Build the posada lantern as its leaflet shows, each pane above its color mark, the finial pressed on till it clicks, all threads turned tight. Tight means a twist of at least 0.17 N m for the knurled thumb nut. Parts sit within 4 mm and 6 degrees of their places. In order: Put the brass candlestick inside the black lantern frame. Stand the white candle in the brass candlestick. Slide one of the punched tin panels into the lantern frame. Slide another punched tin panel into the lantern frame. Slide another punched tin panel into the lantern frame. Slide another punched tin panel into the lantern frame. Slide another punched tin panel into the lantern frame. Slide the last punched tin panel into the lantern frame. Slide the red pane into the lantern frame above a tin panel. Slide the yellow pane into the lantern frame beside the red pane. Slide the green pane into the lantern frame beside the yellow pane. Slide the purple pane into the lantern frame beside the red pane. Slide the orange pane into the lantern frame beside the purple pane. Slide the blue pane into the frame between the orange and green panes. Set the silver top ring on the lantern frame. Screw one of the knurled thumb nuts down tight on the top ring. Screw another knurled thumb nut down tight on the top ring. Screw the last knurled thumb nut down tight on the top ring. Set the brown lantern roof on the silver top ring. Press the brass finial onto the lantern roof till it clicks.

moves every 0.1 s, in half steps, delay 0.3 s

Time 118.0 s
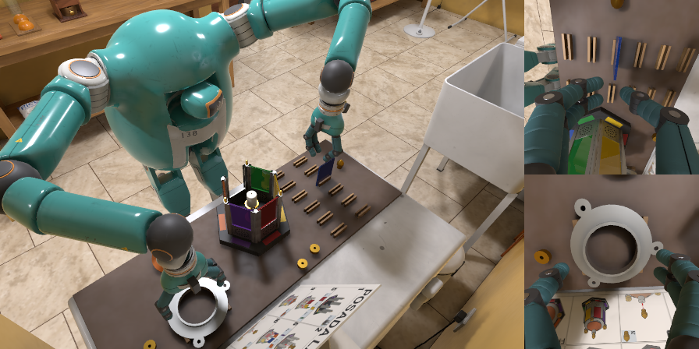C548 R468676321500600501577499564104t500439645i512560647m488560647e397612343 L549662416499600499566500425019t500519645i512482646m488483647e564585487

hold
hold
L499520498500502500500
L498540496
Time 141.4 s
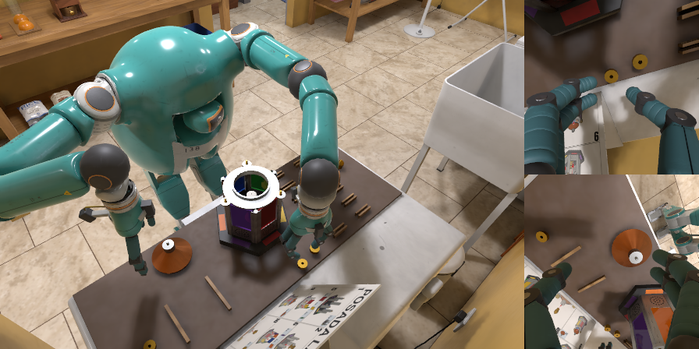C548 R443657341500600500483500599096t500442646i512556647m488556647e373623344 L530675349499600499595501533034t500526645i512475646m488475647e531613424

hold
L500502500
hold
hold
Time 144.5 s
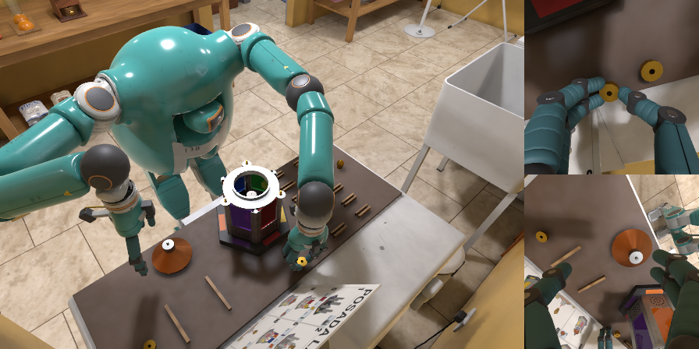C548 R443657341500600500483500599096t500442646i512556647m488556647e373623344 L530683349499600499594501535014t500515645i512484646m488484646e532616424

L473406552500466500500
L473408556503466501500
L469414558503466501500
L467422559501466502500
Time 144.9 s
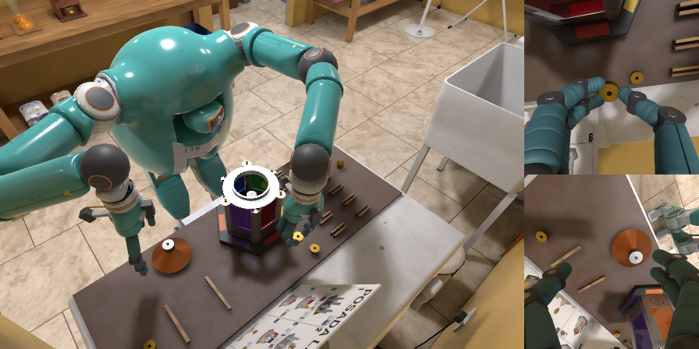C548 R443657341500600500483500599096t500442646i512556647m488556647e373623344 L525663357500600498585501553014t500515645i512484646m488484646e540600433

L473448552501474502500
L480478542503482501500
L487496525
hold
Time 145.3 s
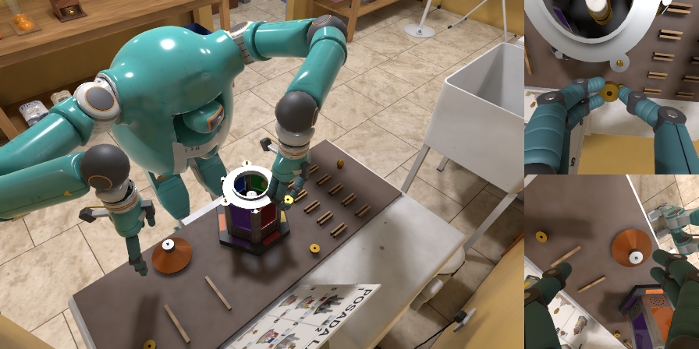C548 R443657341500600500483500599096t500442646i512556647m488556647e373623344 L518646370500600498569502572014t500515645i512484646m488484646e544588442

L498500501500500500500
hold
hold
L502506499499500503500
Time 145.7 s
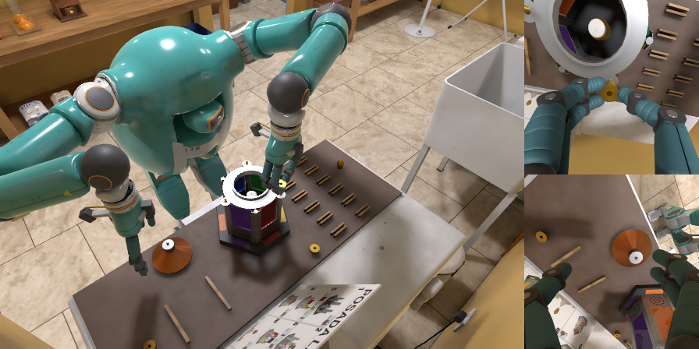C548 R443657341500600500483500599096t500442646i512556647m488556647e373623344 L516644374500600499565501576014t500515645i512484646m488484646e544587444

L503514501497500503500
L503518503497500503500
L501516502
L500514500
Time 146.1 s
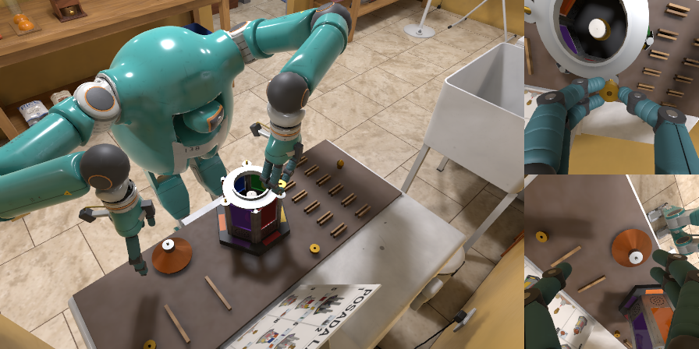C548 R443657341500600500483500599096t500442646i512556647m488556647e373623344 L516645374499600498565502576014t500515645i512484646m488484646e546588444

L500512500500502500500
L502508499500534500500
L501504497497578499500
L501502497497604497500
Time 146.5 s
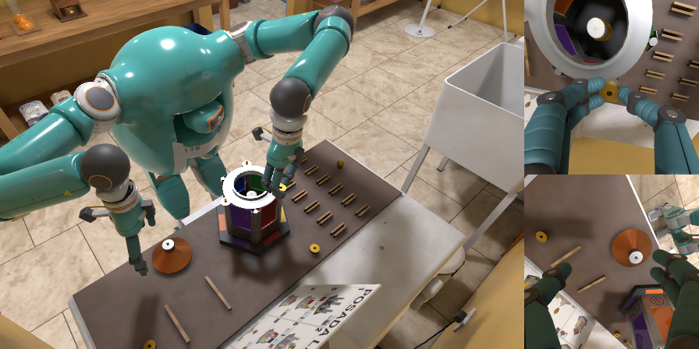C548 R443657341500600500483500599096t500442646i512556647m488556647e373623344 L516649375498600497565504576014t500515645i512484646m488484646e547589445

L501502497498612496500
L498502496498614496500
L498502496499614498500
L498502496499614498500
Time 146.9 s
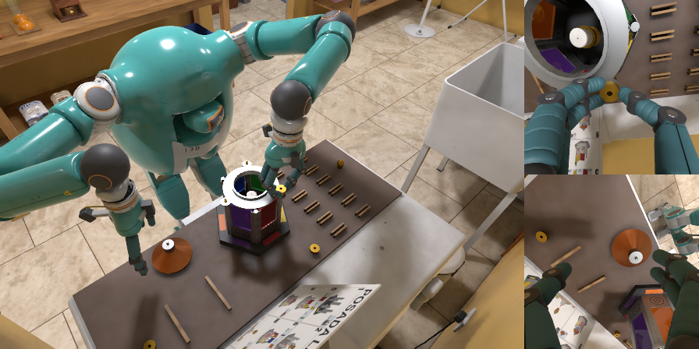C548 R443657341500600500483500599096t500442646i512556647m488556647e373623344 L517649374498600497596503527014t500516645i512485646m488485646e548593444

L498502496499614498500e501510497
L497502497497612499500
L497502497497612497500
L497502499498614496500
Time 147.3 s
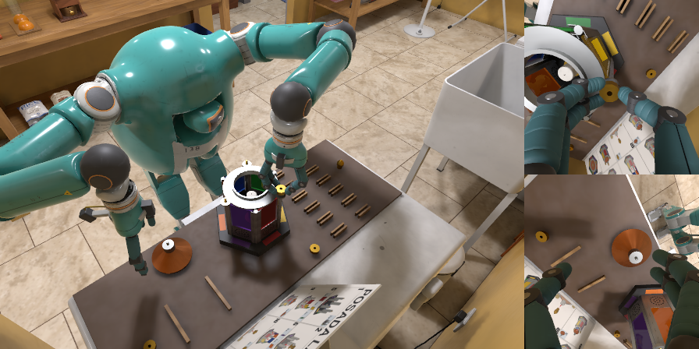C548 R443657341500600500483500599096t500442646i512556647m488556647e373623344 L517649374498600498584501446014t500516645i512485646m488485646e549597442

L497502499499614498500
L497502499499612498500
L496502500497614499500
L496502502499614498500
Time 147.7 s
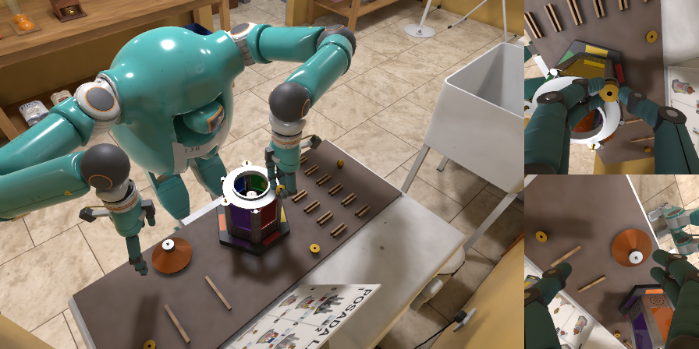C548 R443657341500600500483500599096t500442646i512556647m488556647e373623344 L516649374499600498516498401014t500516645i512485646m488485646e549600441

L498502501499614498500
L498502501499614498500
L498502501499612498500
L498500501499612498500
